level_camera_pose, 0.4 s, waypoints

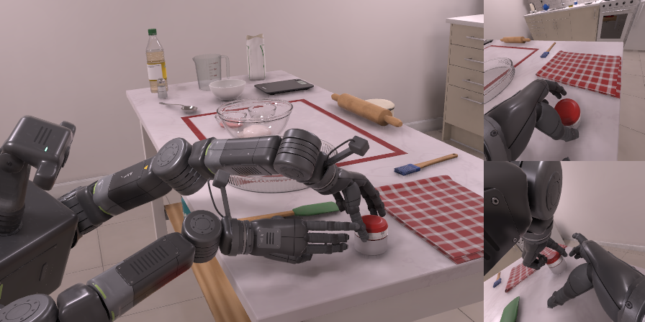R 107 480 875, 65 36 67, 76 -19 -63, 96, tips 15 -12 123, 27 143 96, 4 106 125, -13 107 122, -18 32 70. L 214 487 898, 40 90 -19, -47 3 -88, 78, tips 15 0 124, 24 -93 125, 6 -93 125, -10 -41 66, -22 -39 60. Camera 1402, -2 36 93, 100 6 0
R527620469565536567576481437096t500500500i500500500m500500500r500500500l500500500 L553622475540590481453503412078t500500500i500500500m500500500r500500500l500500500

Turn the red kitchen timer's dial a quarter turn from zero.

Ri500501500 L553622475540590481453503412067t500492500i500508500m500509500
